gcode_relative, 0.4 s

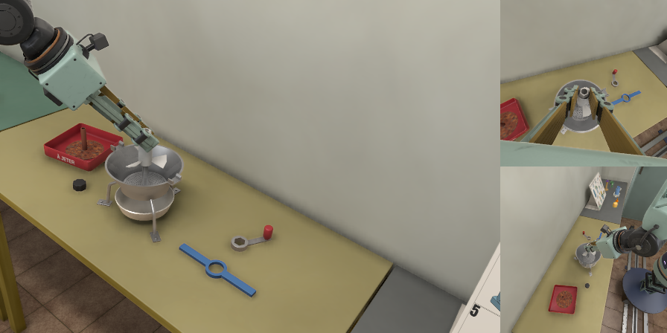R 649 159 203, 57 -31 -76, -48 -88 0, 28. Camera 71 -470 714, 71 44 -55, 59 -80 12

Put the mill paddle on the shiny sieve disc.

G91 G1 X-0.2 Y-0.2 Z-47.5 A-0.1 B0.0 C0.4 S0.5
